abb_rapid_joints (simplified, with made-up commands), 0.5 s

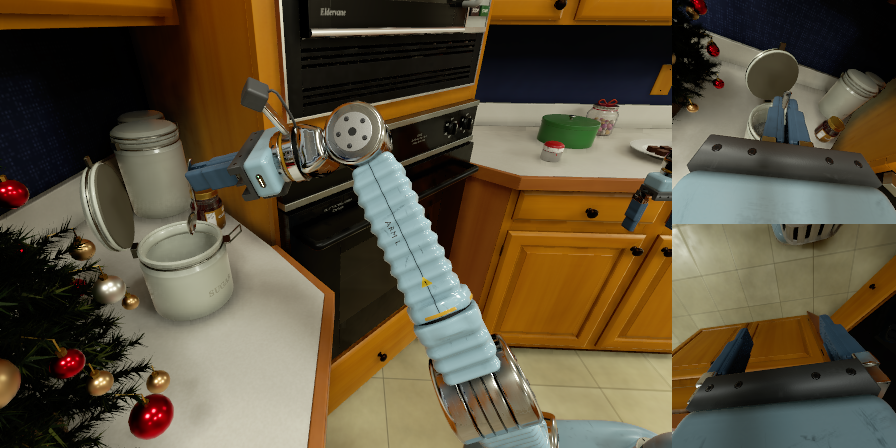R joints -22 10 2 67 -20 110 18, 424 -202 926, 0 0 -100, 0 100 0, 94. L joints -25 -23 -27 56 -89 73 -139, 163 723 1152, 17 94 -28, 98 -12 17, 8. Torso joints 245. Camera -270 540 1335, 86 0 -51, 0 -100 0
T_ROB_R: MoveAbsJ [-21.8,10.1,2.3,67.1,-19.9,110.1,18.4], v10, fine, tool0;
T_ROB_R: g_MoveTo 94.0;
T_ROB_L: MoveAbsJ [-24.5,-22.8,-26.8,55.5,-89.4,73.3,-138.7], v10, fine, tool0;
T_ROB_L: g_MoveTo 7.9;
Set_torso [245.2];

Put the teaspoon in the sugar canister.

T_ROB_L: MoveAbsJ [-30.9,-20.7,-41.6,53.0,-81.3,72.0,-139.8], v150, fine, tool0;
T_ROB_L: g_MoveTo 0.0;
